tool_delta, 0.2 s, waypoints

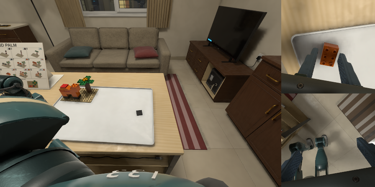R 425 221 83, 0 100 0, 86 0 -51, 110. L -472 448 326, 0 100 0, 41 0 91, 40. Base. Head 31 41. Camera 494, 0 66 75, 100 0 0

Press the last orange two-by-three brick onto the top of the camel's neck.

R500500500 L499502505501500500500 B500500500 E499500
